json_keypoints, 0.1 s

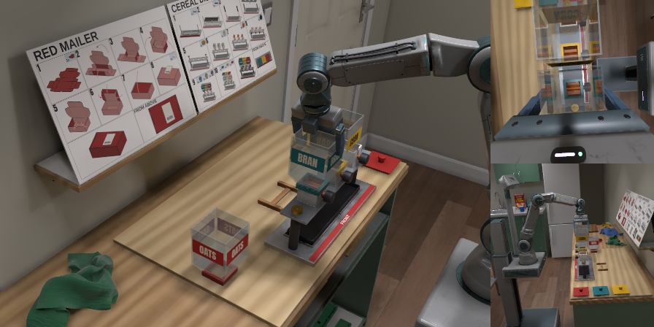R 527 51 309, 1 -34 -94, -100 -3 0, 100. Base. Camera 52 1110 967, 46 -71 -54, -82 -56 4
{"arm": {"points": [525.4, 91.9, 421.4, 586.5, 52.1, 308.8, 466.8, 49.0, 308.6]}, "base": [0.0, 0.0, 0.000]}

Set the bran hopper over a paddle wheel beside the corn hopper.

{"arm": {"points": [525.5, 92.0, 421.2, 591.6, 52.4, 308.7, 461.9, 49.1, 308.4]}, "base": [-0.1, 0.0, 0.000]}
